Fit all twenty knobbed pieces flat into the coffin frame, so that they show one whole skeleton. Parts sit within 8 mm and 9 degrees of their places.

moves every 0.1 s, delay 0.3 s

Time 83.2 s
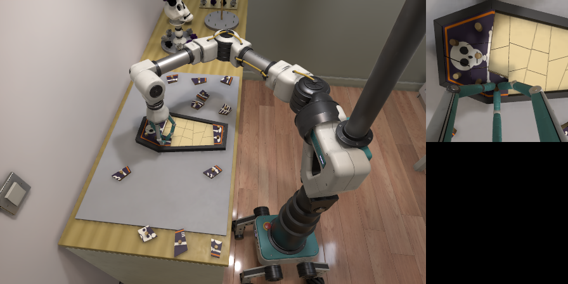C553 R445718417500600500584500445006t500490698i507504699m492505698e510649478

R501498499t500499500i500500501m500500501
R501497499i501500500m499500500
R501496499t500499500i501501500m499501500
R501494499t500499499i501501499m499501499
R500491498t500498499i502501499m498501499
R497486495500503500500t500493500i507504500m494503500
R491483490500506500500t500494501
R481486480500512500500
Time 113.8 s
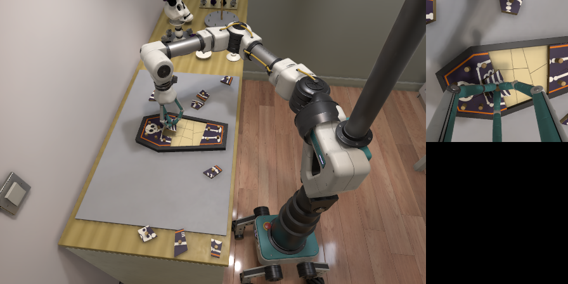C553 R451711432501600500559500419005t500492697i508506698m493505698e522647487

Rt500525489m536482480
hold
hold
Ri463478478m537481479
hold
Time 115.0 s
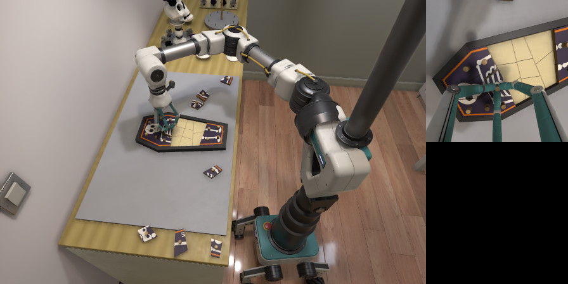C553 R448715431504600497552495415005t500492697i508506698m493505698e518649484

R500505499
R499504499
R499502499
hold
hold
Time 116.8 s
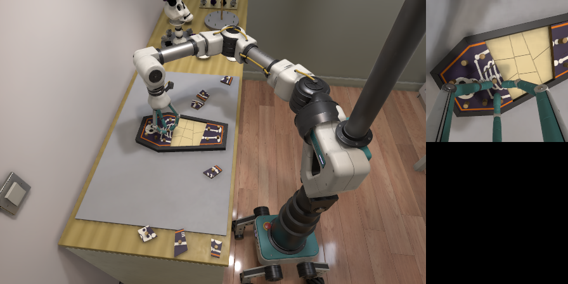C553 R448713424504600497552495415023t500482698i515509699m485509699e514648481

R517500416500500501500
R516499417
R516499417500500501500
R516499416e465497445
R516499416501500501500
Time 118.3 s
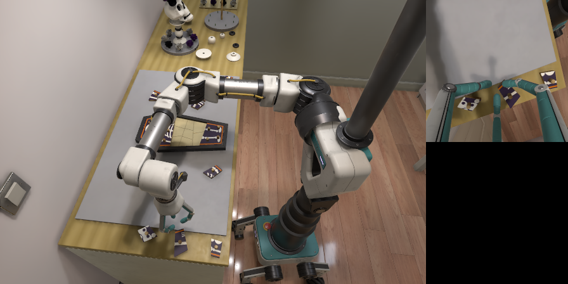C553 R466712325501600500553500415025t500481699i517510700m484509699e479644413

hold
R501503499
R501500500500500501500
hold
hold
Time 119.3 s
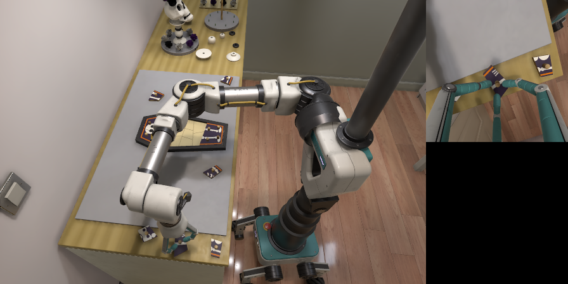C553 R468717315500600500552500415025t500481699i517510700m484509699e479647403

R504500496508500505500
R504502497508500504500
R504505497506500503500
R502507498504500502500
R502508499
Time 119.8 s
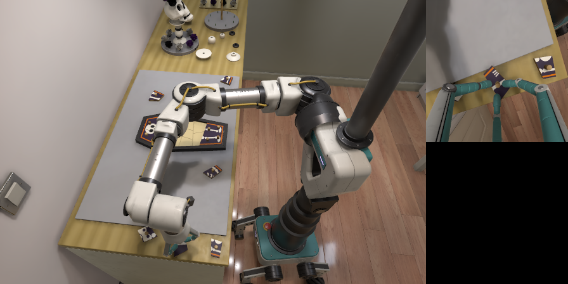C553 R468718314494599511552512415025t500481699i517510700m484509699e479643395

R501505499
hold
R501500499
hold
hold
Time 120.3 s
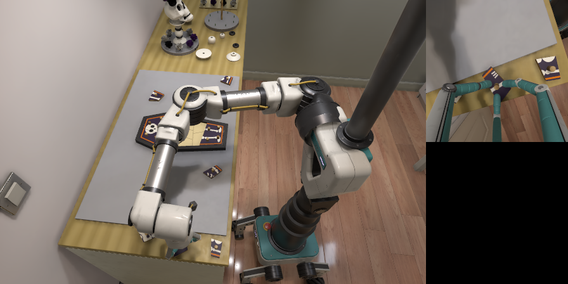C553 R468720314493599514552516416025t500481699i517510700m484509699e480644393

hold
R501501500t500503500i497498500m502499500
R501502500t500505500i495497500m504498500
R501503500t500505500
R501503499t500505500i495497500m504498500
Rt500504500i496498500m504498500
Rt500501500i499500500m500499500
Rt500508497i490494496m510494496
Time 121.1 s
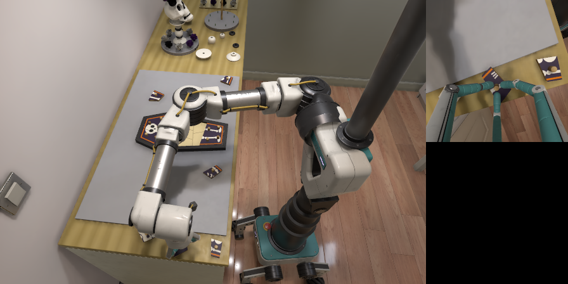C553 R468721314493599514552516416016t500486699i512507700m487508699e480644393

Rt500515494i481489491m518489492
Rt500519492i476486488m524487489
R501498500t500520492i475486487m525486488
R501494500i475485487m526485487
R501489500500499501500t500520492i473484486m528484486
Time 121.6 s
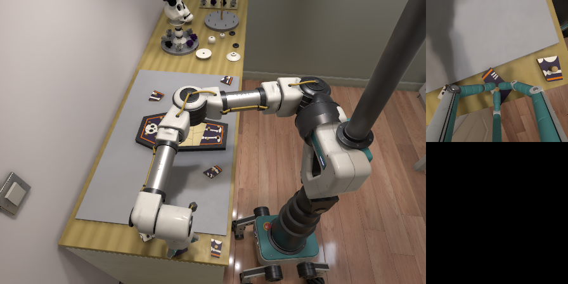C553 R468722314493599514552516416006t500491698i507505698m491505698e480645393

R501481503500497500500
R502475508501493499500
R503473521501483497500m527484486
R505475535501473496500
R506482553501460494500
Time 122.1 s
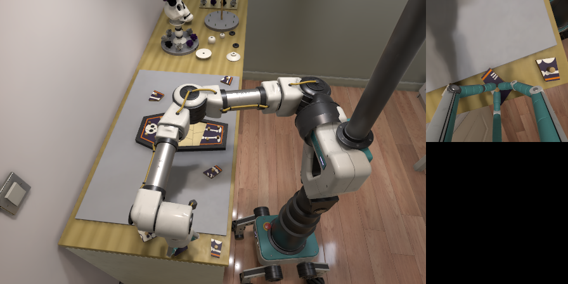C553 R468717316492599514554516418005t500492698i507505698m491505698e480642394

R507489566501451492500
R507495574502444492500
R508498577502441492500
R509499578501440492500
R509499578501440492500
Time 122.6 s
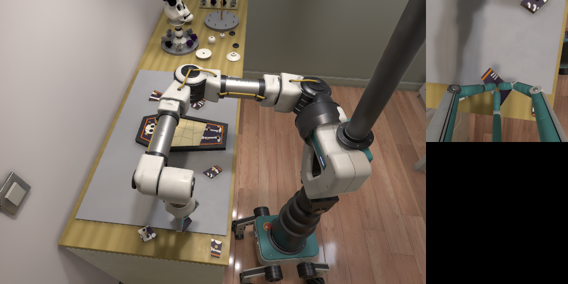C553 R470710338493599511592510461005t500492698i507505698m491505698e480639419

R508499578501440493500
R508499578501439494500e540506579
R509498578500439494500i474485487e547506576
R509498578500439495500e553507572
R508498577500439495500e558508568
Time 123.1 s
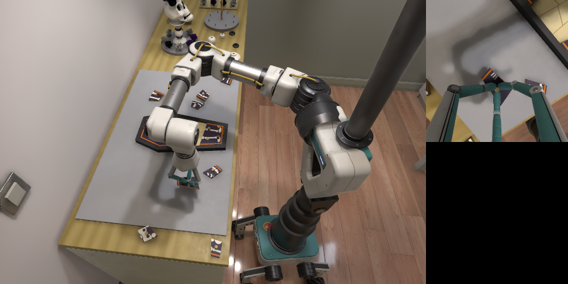C553 R473710368495600507592502539005t500492698i507504698m491505698e488642447

R508499576499439496500e562509561
R508499573499442497500e564508554
R508500567499447497500e562509547
R506504555499456498500e551506533
R505509540500467499500e539506523
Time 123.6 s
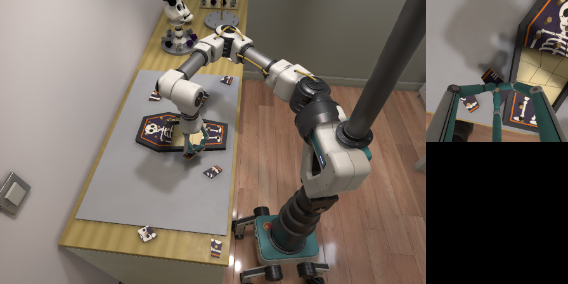C553 R477710405498600502518499598005t500492698i507505698m491505698e516646483

R503511523500480499500
R502511511500490500500t500519493i473486487
hold
R500503500501499500500
hold
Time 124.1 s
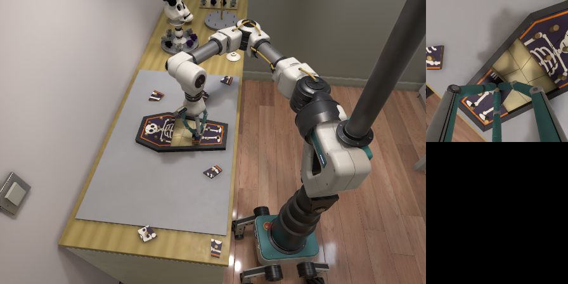C553 R479713421500600500474500596005t500492698i507505698m491505698e531648492

R501499498t500518493i475486487m526485487
R501499499500500500500
hold
R501500499500502500500
R501502498500503500500
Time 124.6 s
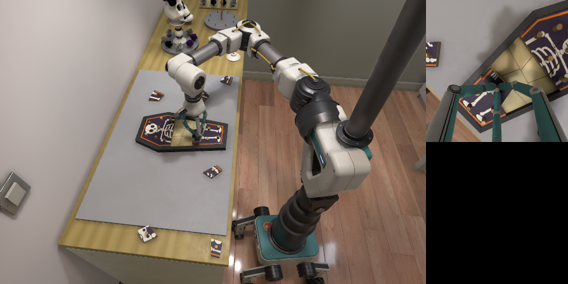C553 R479715422500600501472499596005t500492698i507505698m491505698e532648492

R500504498500503500500
R501506498
R501506498
R502506498
R502504498m527485486
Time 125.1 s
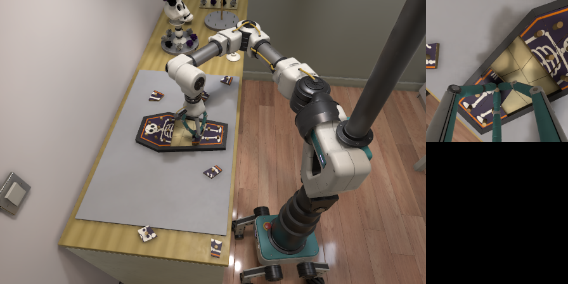C553 R479716422500600500474500597006t500492698i507505698m491505698e531649492

R503503498
hold
hold
Ri474485487m528485486
hold
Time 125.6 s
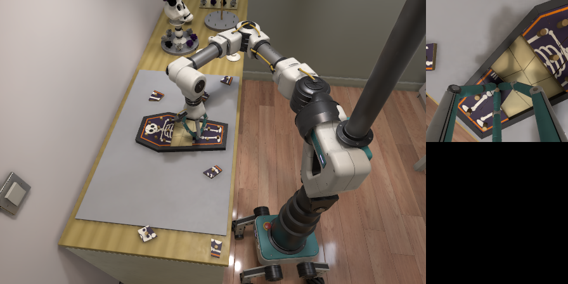C553 R479718422500600500475500597005t500492698i507505698m491505698e531649492

hold
R501499498t500509497i486492494m514492494
Rt500501500i499500500m500499500
R501498498t500499500i501501500m499500500
R501497499t500498500i501501500m499501500
R501494499t500498500i501500500m499501500
R501490500t500498500i502501500m498501500
R502486506t500494500i506503500m495503500
R503483514t500493500i506503500
R503485528t500494501i505502501
R504490542m499500501
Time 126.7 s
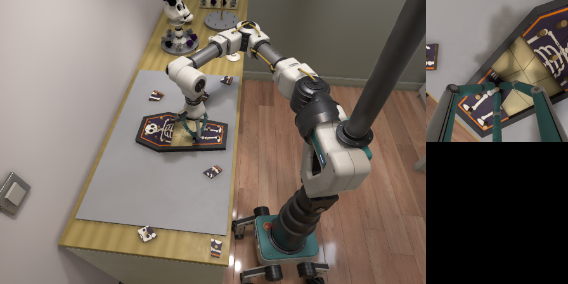C553 R479716422500600500475500597013t500488698i510507699m488507699e532649493

R505495557
R506498568i501500500
R507498575
R507498578
R507499578
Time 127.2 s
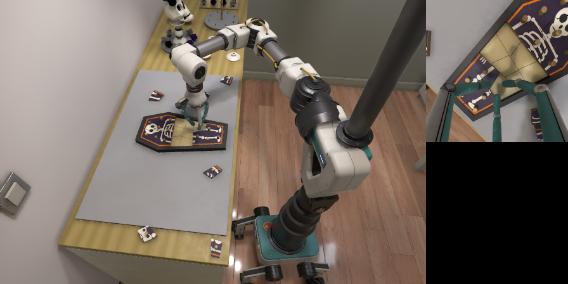C553 R480712438500600500475500597025t500481699i516509700m484509700e547649499

R507499577
R506499571
R506500562e526502503
R505505547e518503502
R504511534e512503501
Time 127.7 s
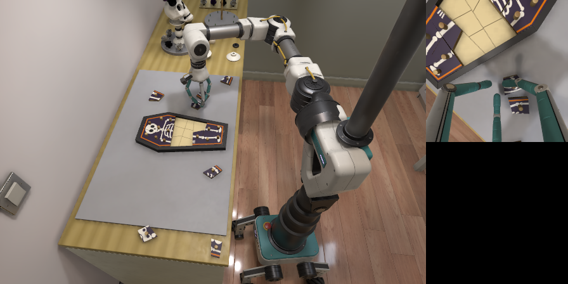C553 R483712471500600500475501597025t500481699i517509700m484509700e567649503

R502512519e507502501
R501510508
R501506501
hold
hold
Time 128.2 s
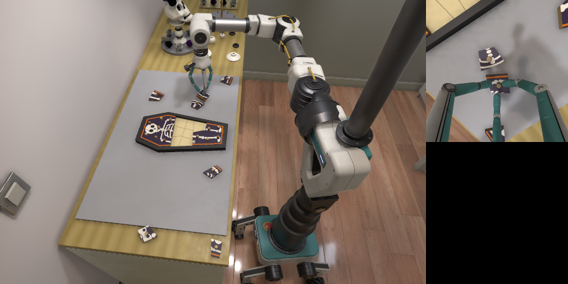C553 R484716489500600500475500597025t500481699i517509700m484509700e572650503

hold
R501503499t500502500i497499500m503498500
R502507499t500504500i495497500m505497500
R502509499t500504500
R502508499t500504500i495497500m505497500
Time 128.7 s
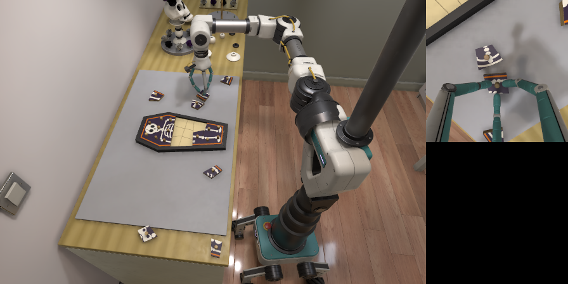C553 R484717489500600500475500597025t500481699i517509700m484509700e572650503

Rt500504500i496498500
Rt500504500
R501499499t500507498i490494496m510494496
Rt500512495i482490492m518490492
Rt500508496i487493494m513493494
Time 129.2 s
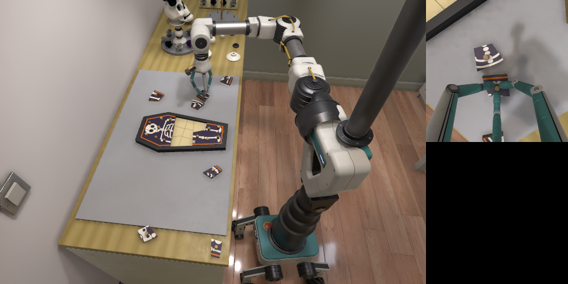C553 R485721489500600500475500597011t500488699i510506700m490505700e573650503

R501497499t500507497i489494495m511494495
R501494499t500508497i487493494m513493494
R501489498500501501500t500513496i482490492m518490492
R499481496500505501500t500515495i480489491m520489491
R497474492500511500500t500515494i479488490m521488490
